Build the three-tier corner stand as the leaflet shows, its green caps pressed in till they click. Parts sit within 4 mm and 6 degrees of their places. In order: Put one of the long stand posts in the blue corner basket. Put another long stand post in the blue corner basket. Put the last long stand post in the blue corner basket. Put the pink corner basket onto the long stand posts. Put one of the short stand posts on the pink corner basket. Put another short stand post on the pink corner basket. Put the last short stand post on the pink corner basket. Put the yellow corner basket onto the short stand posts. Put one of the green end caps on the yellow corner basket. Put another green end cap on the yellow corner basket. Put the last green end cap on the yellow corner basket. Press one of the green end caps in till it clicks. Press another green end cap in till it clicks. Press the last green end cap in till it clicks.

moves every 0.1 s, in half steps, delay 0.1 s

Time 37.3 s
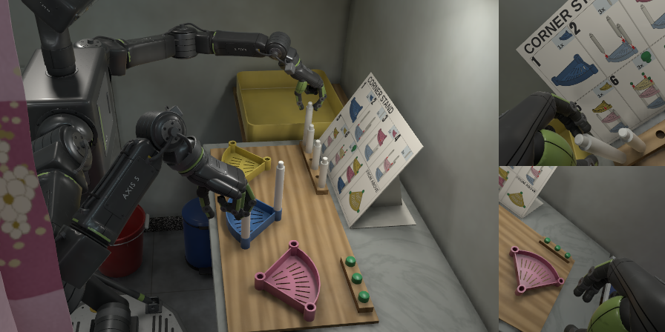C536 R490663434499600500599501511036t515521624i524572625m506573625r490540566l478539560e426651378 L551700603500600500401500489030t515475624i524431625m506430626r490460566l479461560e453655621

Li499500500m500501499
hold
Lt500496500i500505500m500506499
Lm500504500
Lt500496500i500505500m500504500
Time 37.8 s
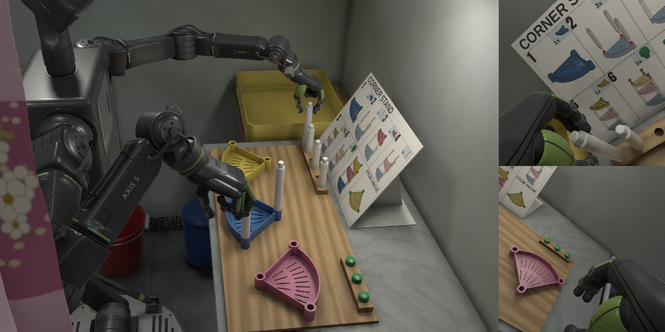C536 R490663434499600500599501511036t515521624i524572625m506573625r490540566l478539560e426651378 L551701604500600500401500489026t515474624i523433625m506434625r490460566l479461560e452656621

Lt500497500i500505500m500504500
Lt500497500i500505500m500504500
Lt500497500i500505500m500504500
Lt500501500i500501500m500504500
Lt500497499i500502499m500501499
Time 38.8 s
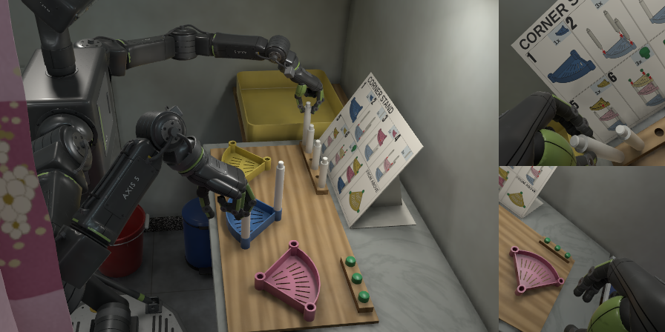C536 R490663434499600500599501511036t515521624i524572625m506573625r490540566l478539560e426651378 L551701604500600500401500489016t515470624i523439626m506439625r490460563l479461557e452656621

Ll500499498
Lt500494499r500499498l500499498
L499494501
L497472500t501493499i499504499r500499498l500499498
L494448497
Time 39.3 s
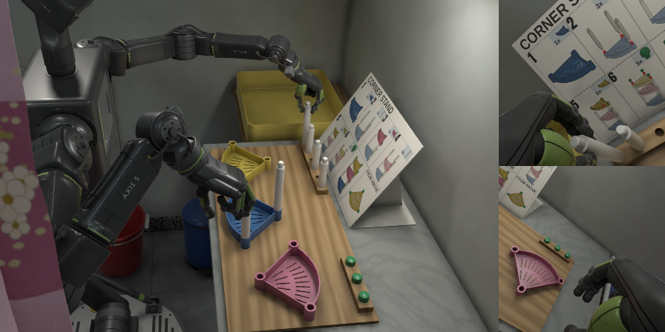C536 R490663434499600500599501511036t515521624i524572625m506573625r490540566l478539560e425651378 L551701604500600500401500489016t515470624i524440626m506439625r490459559l479460553e452656621

L476438491t501492498m500503499r499499499
L454438482r499499499
L428452471m500504499
L408470460t501492498i499505498r500499499l500499499
L404484451r500499499
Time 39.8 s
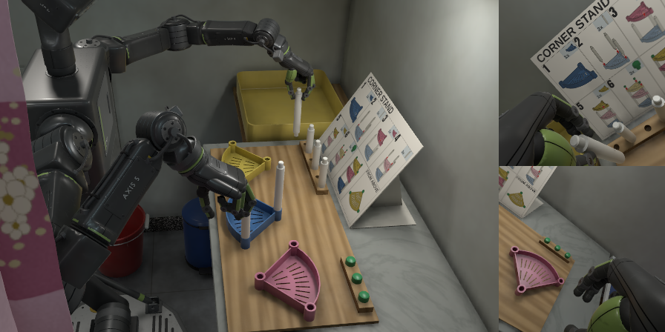C536 R490662434499600500599501511036t515521624i524572625m506573625r490540566l478539560e426651378 L539687598501600500401501489015t515470624i524440626m507439625r490458557l478459552e447651627

L408492441r500499499
L416498429
L423500419
L432500412500500503500
L441502406
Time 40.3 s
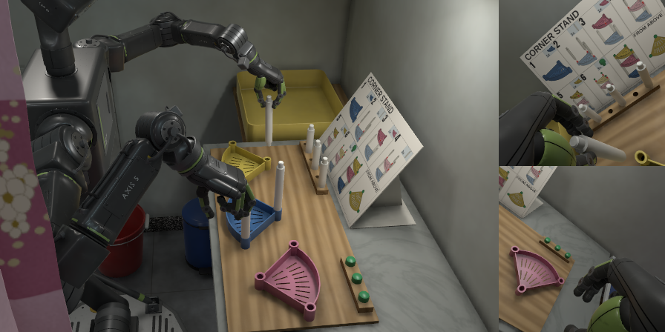C536 R490663434499600500599501511036t515521624i524572625m506573625r490540566l478539560e425651378 L517685580501600500401501489015t515470624i524440625m507439625r490457556l478458551e439650632

L445502401
L449502403
L449502403
L450502404
L455502414
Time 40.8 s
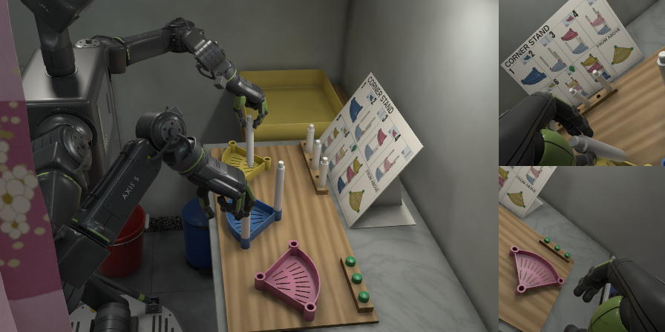C536 R490663434499600500599501511036t515521624i524572625m506573625r490540566l478539560e425651378 L504686555500600500401500489015t515470624i524440625m507439625r490457556l478458551e451651623

L461506425
L473512450
L485516475
L493512493
hold
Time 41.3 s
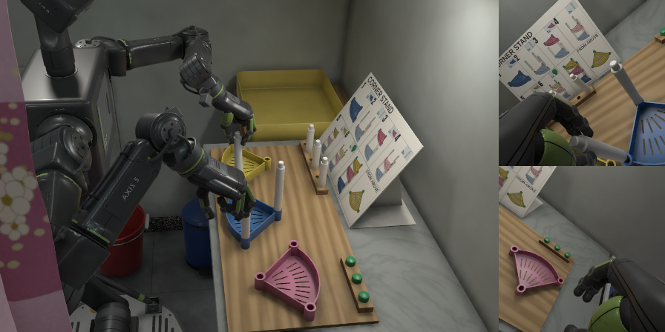C536 R490663434499600500599501511036t515521624i524572625m506573625r490540566l478539560e425651378 L496689538500600500401500489015t515470624i524440625m507439625r490457556l478458551e461652611

hold
hold
hold
Lt502492498m499505498
hold
hold
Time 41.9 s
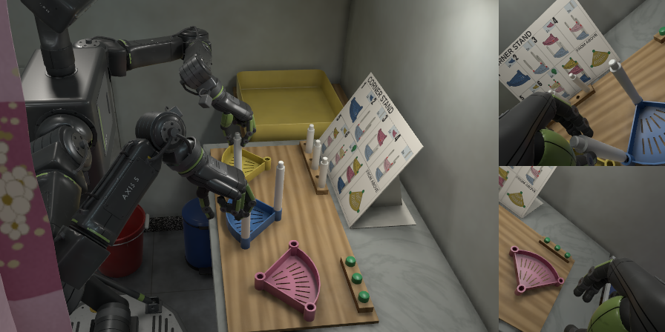C536 R490663434499600500599501511036t515521624i524572625m506573625r490540566l478539560e425651378 L496689538500600500401500489015t515470624i524440625m506439625r490457556l478458551e462653611

hold
hold
hold
hold
hold
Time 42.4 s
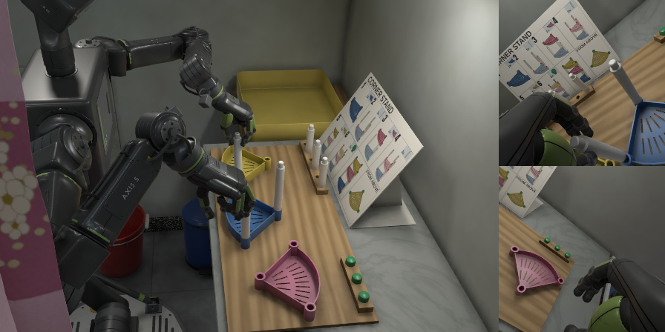C536 R490663434499600500599501511036t515521624i524572625m506573625r490540566l478539560e425651378 L496689538500600500401500489015t516470624i524440625m506440625r490457556l478458551e462653611

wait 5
L499506501500500503500
L501514501502500504500
L501518501
L499520501t500491498i499504499m500504498
L496524502
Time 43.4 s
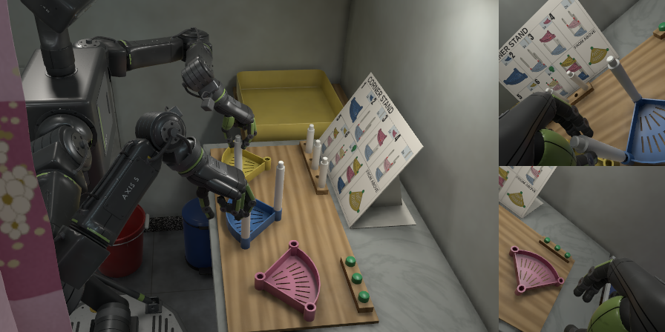C536 R490663434499600500599501511036t515521624i524572625m506573625r490540566l478539560e425651378 L497692538498600501401498489015t516470624i524440625m506440625r490457556l478458551e462654611

L496526502
L497516503500500500500
hold
hold
L499502501
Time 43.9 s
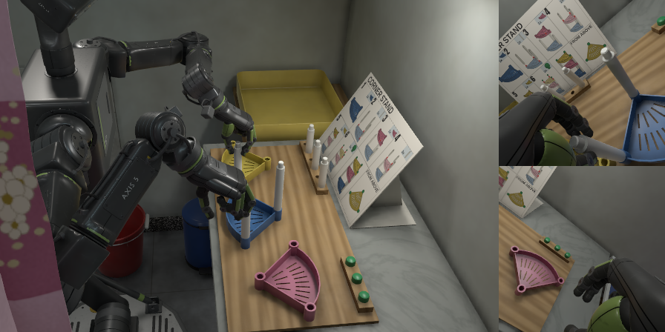C536 R490663434499600500599501511036t515521624i524572625m506573625r490540566l478539560e425651378 L496697538498600501401498489015t515470624i524440626m506440625r490457556l478458551e461656611

Lt500494498i500503499m500503499
Lt500498500i500501500m500501500
Lt500501500i500499500m500499500
Lt500503500i500497500m500497500
Lt500505500i500495500m500495500
Lt500506500i500491500m500492500r500501502l501502502
Lt500503500i500494500m500494500r500502506l500501503
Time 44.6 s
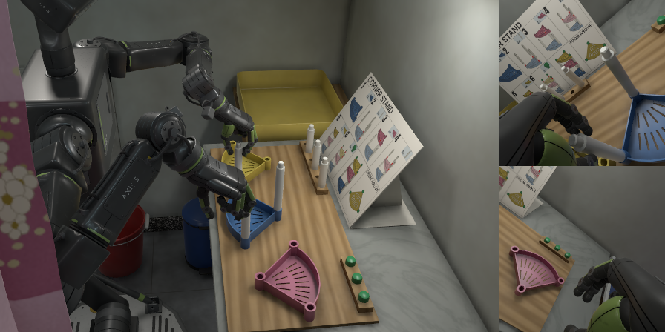C536 R490663434499600500599501511036t515521624i524572625m506573625r490540566l478539560e425651378 L496697538498600501401498489024t515474624i524436626m506435625r490457557l478458551e461656611

Ll500502505
R500500503t500505500i500495500m500495500e491486497 L496494502t500502500i500497500m500497500l500501503
R513512507e464428494 L497474503r500500502
R526526513i500495500m500495500e453378500 L499454501r500500502l501500502
R536536517t500503500i500497500m500497500 L496444504r500500502
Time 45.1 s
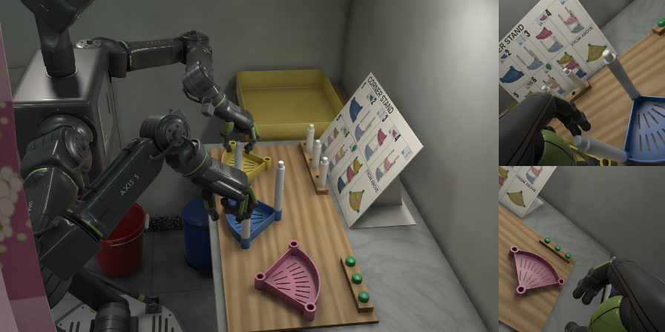C536 R492665435499600500599501511028t515525624i524568625m506568625r490540566l478539560e422644378 L496694538498600501401498489034t515478624i524429626m506429625r490459563l478460556e461655611

R545546523500500503500t500507499i500496499m500497499r500500499l501500499 L496442507r500500502
R552552524502500504500t500502500i500499500m500499500r499500500l501500500 L496442510l500500502e500454506
R562560528500500506500t500507498i500496499m500496499r500500499l500500499 L492440529r500501501e484446523
R566568532500500506500t500498501i500501501m500501501r500501500l500500501 L485440551e465452544
R570570536499498507500 L477450574e445474564
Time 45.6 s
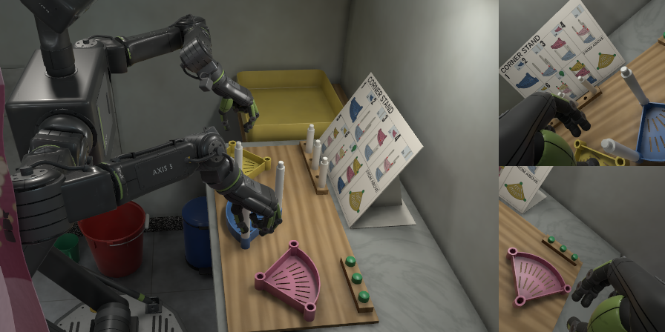C536 R506680440494600499599506511017t515531623i524563625m506564624r490540566l479539559e427616385 L495678542498600501401498489035t515478624i524428626m506428625r490460566l478461559e460644613

R572568537499498507500i500502500 L473464590
R575566540500500508500 L471474601
R576564539502500507500r500499500 L469482603499500499500
R579562539500500506500 L468486604
R576562539499500507500 L468486604
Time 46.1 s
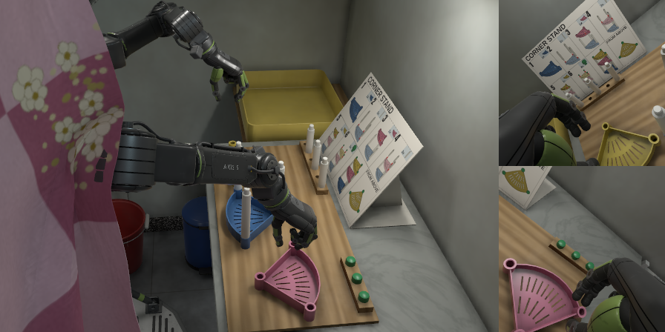C536 R526698450485599498598515512023t515528625i524565625m506566626r490540566l479539560e455610402 L488670568499600500401499489035t515478624i524428626m506428625r490460566l478461559e439642632

R572566537499500507500 L466488603501500499500
R568568533500500506500 L466492603
R549560524 L466494600
R524548512e532532533 L468494596499500499500
R509530503e516514521 L471496580
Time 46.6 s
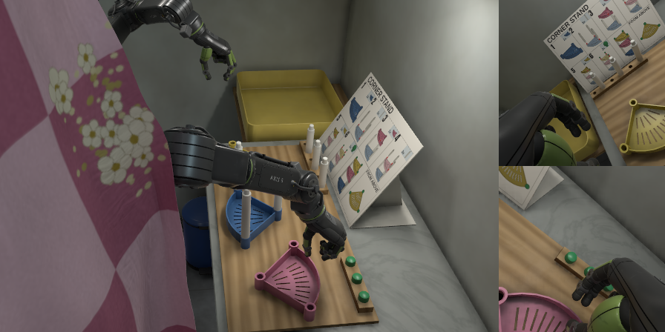C536 R542716459479598497597521512023t515528625i524565625m506566626r490540566l479539560e475621419 L480668595500600500401500489035t515478624i524428626m506428625r490460566l478461559e406644644

L476500560
R500500497500500500500 L487500532
R500498497 L496500510
hold
hold
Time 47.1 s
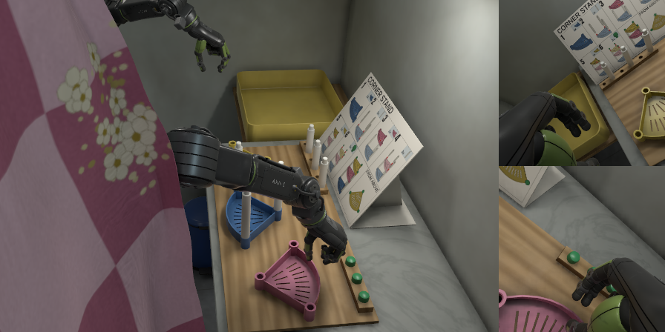C536 R543718459479598497597521512023t515528625i524565625m506566626r490540566l479539560e477623422 L476669607500600499401500489035t515478624i524428626m506428625r490460566l478461559e390644644

hold
hold
L497496497
R500498497 L496496496
hold
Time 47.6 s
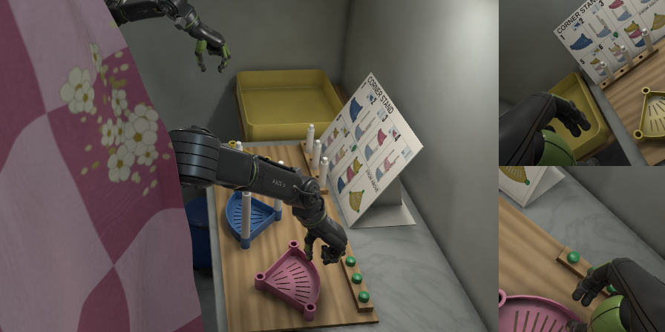C536 R543718459479598497597521512023t515528625i524565625m506566626r490540566l479539560e477623422 L476669607500600499401500489035t515478624i524428626m506428625r490460566l478461559e390644644

hold
hold
L499498499
hold
hold
